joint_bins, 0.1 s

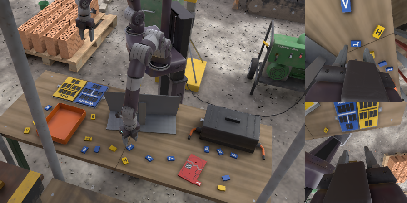R joints -11 6 8 113 0 52 -39, 385 -131 350, 0 0 -100, 77 -64 0, 50. L joints 45 46 26 88 0 21 55, 347 469 69, -1 -1 -100, 98 18 -1, 49. Torso joints 837. Base. Camera 678 1357 1270, -32 -64 -69, -91 41 5

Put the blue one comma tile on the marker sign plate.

128 128 128 128 128 127 128 136 127 130 129 127 126 125 141 134 128 128 128 128
